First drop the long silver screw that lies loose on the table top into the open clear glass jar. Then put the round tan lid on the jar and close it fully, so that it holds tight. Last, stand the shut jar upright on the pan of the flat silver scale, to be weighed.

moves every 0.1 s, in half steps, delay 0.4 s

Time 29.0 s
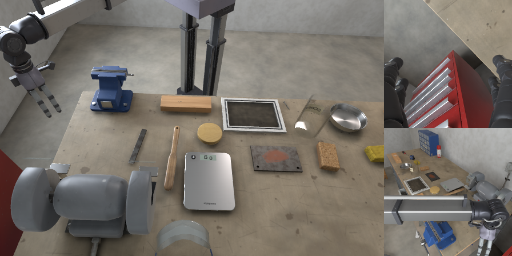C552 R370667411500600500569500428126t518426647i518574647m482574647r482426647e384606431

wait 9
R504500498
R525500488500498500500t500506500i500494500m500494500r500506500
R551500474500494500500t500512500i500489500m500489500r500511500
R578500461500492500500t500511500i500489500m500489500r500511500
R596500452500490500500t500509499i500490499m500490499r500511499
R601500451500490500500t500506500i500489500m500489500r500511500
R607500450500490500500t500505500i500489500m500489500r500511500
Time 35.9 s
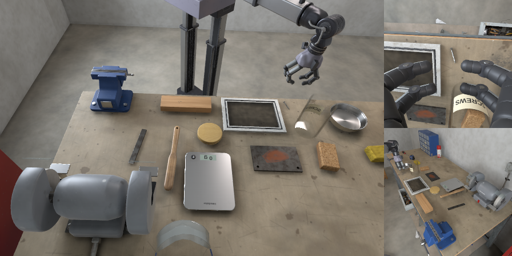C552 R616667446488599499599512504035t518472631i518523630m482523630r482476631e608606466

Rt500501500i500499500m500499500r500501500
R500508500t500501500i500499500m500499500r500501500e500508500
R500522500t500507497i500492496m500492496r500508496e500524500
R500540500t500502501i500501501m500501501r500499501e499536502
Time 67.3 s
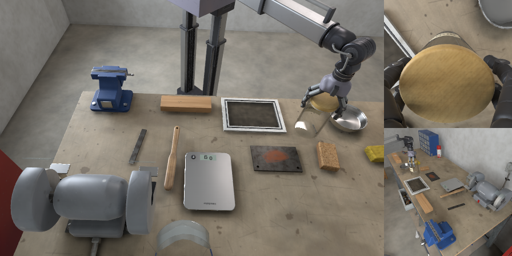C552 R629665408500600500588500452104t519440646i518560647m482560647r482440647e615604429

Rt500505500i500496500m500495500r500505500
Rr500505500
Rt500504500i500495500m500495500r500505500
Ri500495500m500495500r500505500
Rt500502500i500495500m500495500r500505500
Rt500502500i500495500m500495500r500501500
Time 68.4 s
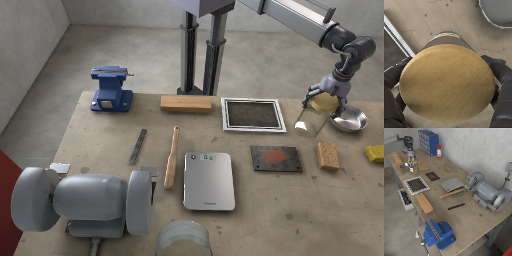C552 R629665408500600500588500452091t519445646i518552647m482552646r482446646e615604429

Rt500535495m500449487
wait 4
R500492500e500492500
R500476500e500478500
R500460500e500462500
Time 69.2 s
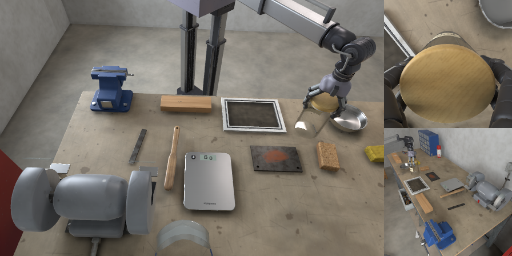C552 R629665408500600500588500452085t519449647i518550647m482550646r482450647e615604429

R499444502e500456500
R500442500e500454500
R500444500e500454500
R500454500e500458500
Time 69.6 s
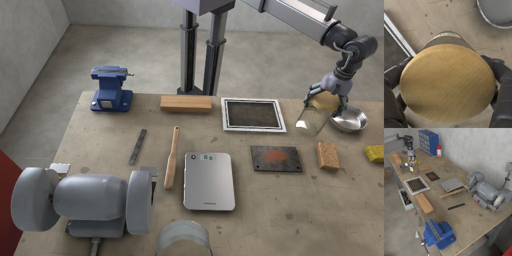C552 R629662408500600500588500452085t519449647i518550647m482550646r482450647e615602429

R499472502
hold
hold
hold
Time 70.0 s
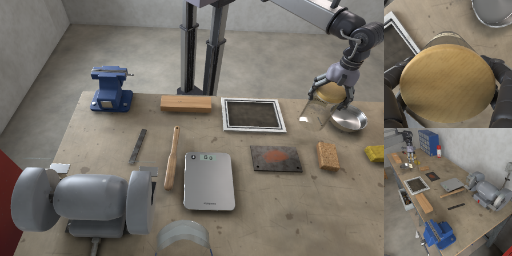C552 R629652408500600500588500452085t519449647i518550647m482550646r482450647e615592429

hold
R477498487500496500500
R453500470500492500500
R430500457500488500500
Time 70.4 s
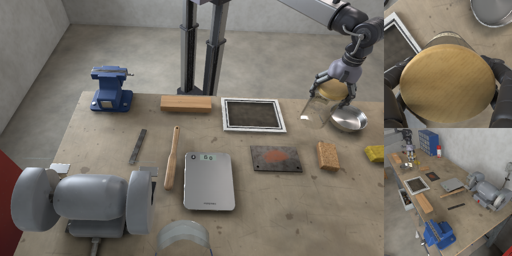C552 R629650408500600500588500452085t519449647i518550647m482550646r482450647e615588429

R417498448500486500500
R412500445500486500500
R409500442500486500500
R410500444500486500500
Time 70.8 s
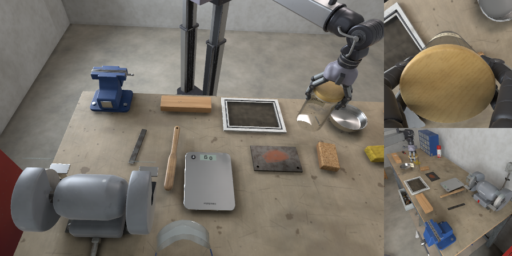C552 R622650404500600500589500455085t519449647i518550647m482550646r482450647e611588426

R410500444500486500500
R412500445499486502500
R410500444499486502500
R412500445500486500500
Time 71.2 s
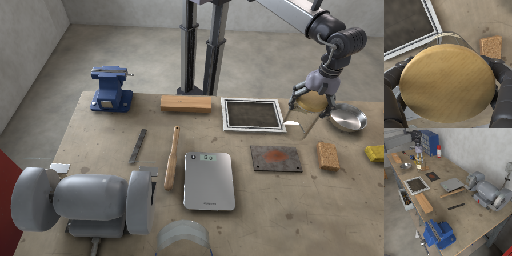C552 R603650392500600500594500465085t519449647i518550647m482550646r482450647e594588416

R407500444500486500500
R412500445500486500500
R412500445499486502500
R412500445499486502500
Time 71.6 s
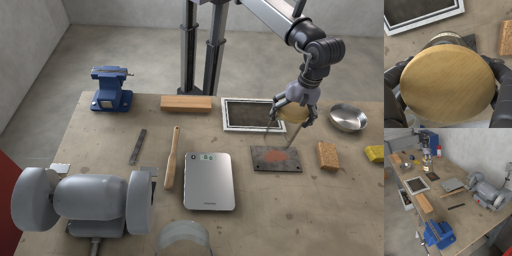C552 R584650380500600500597500475085t519449647i518550647m482550646r482450647e577588405

R412500445500486500500
R412500445500484500500
R410500444500484500500
R412500445499486502500
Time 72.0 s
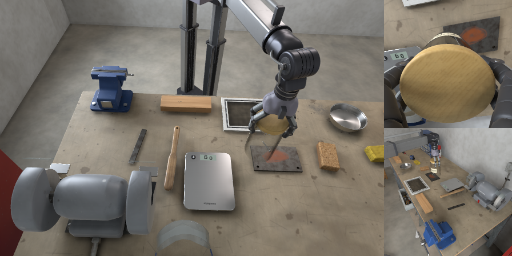C552 R565650369500600500599500486085t519449647i518550647m482550646r482450647e560588394

R412498445499486502500
R412500445500486500500
R412500447500486500500i501449487m501449487r501550488
R430500457500490500500
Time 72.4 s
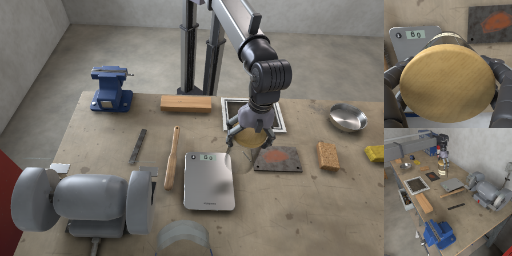C552 R546650357500600500600500497085t519449647i518550647m482550646r482450647e543588383

R454498471499492502500
R476498486
Rt499534495i501449487m501449487r501550487
Ri501449487m501449487r501550487
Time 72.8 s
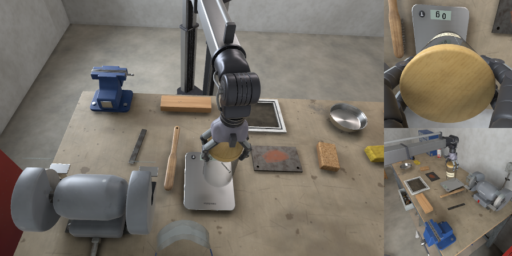C552 R527650345500600500600500507085t519449647i518550647m482550646r482450647e526588371

Ri501449487m501449487r501550488
R500500500i501449487m501449487r501550488
R500510500i501449487m501449487r501550488e497514498
R500526500i501449487m501449487r501550488e498530499
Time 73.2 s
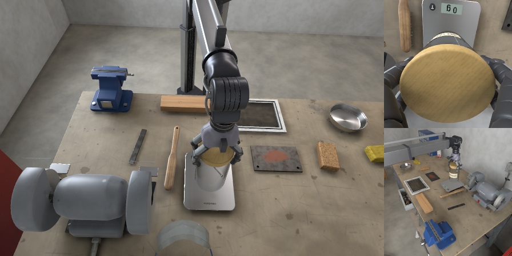C552 R523650343499600500600501510085t519449647i518550647m482550646r482450647e520588368

R502542501501500498500i501449487m501449487r501550488e498540499
R500546500i501449487m501449487r501550488e498544499
R499540502i501449487m501449487r501550488e499544502
R499526502i501449487m501449487r501550488e501530503
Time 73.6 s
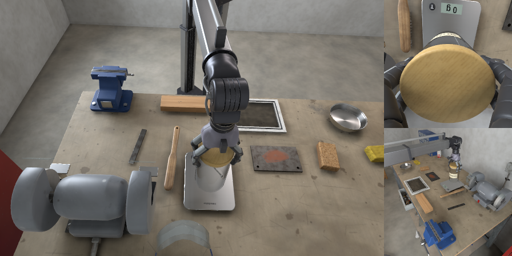C552 R523651343499600500600501510085t519449647i518550647m482550646r482450647e521589368

Ri501449487m501449487r501550488e502514501
R500500500i501449487m501449487r501550488
Ri501449487m501448487r501550488
Ri501449487m501448487r501550488
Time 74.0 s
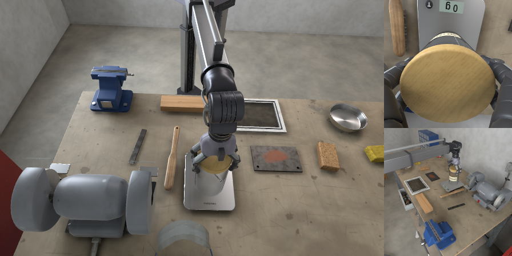C552 R523660343500600500600500510085t519449647i518550647m482550646r482450647e520598367

Ri501449487m501448487r501550488
R501504498t499520499i501469497m501468497r501529498
Rt500503500i500494500m500494500r500506500
Rt500499500i500501500m500501500r500499500
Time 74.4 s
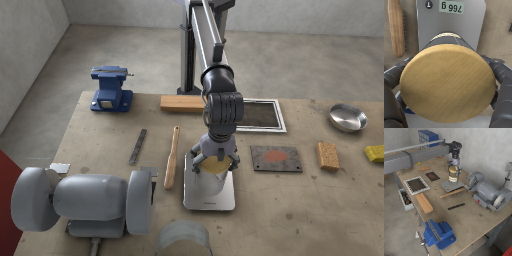C552 R523661343500600500600500510085t519449647i518550647m482550646r482450646e520599367

Rt500499500i500501500m500501500r500499500
Rt500499500i500501500m500501500r500499500
Rt500498500i500502500m500502500r500498500
Rt500494500i500507500m500507500r500493500
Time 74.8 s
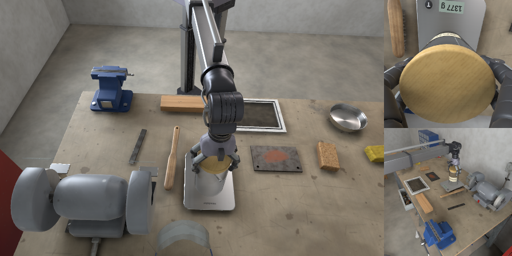C552 R523661343500600500600500510088t519447646i518551646m482551646r482448646e520600367

Rt500490500i500513500m500512500r500488500
Rt500486500i500512501m500512501r500488501
R500500507t500485500i500510501m500515500r500486500
R496500527t500492500i500508500
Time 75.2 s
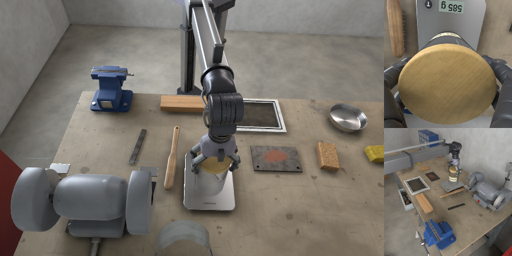C552 R523661343500600500600500510093t519445646i518554646m482554646r482446646e520600367

R494500552i500507500
R491498574t500499500
R489500587
R489500594
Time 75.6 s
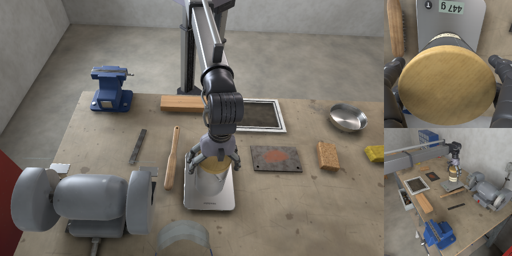C552 R523661344500600500600500510125t519427646i518569647m482571647r482429647e520600368

R490500593
R490500593
R490500585
R491500569
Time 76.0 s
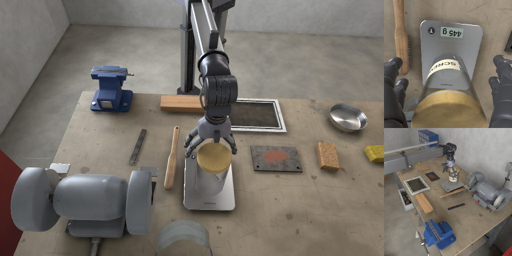C552 R521661360500600500600500510126t519426646i518575647m482574646r482426646e519600382

R496500545
R498500521
hold
hold
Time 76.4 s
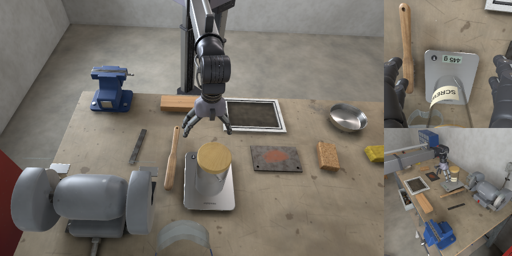C552 R519661379500600500600500510126t519425646i518575647m482574646r482426646e517600402

hold
hold
hold
R500500500
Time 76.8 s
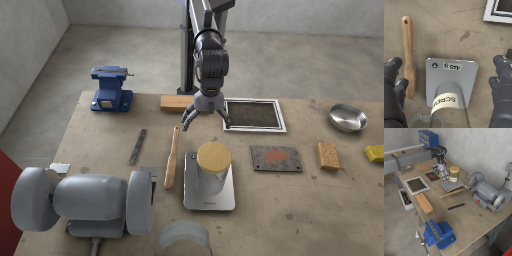C552 R519661383500600500600500510126t519425646i518575647m482574646r482426646e516600408

hold
hold
hold
hold
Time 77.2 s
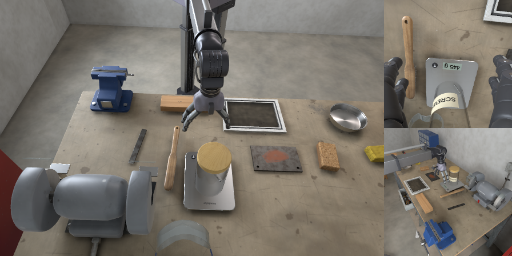C552 R519661383500600500600500510126t519425646i518575647m482574646r482426646e516600407

hold
hold
hold
hold
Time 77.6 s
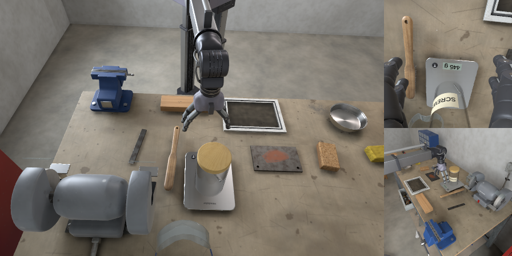C552 R519661383500600500600500510126t519425646i518575647m482574646r482426646e516600407

done
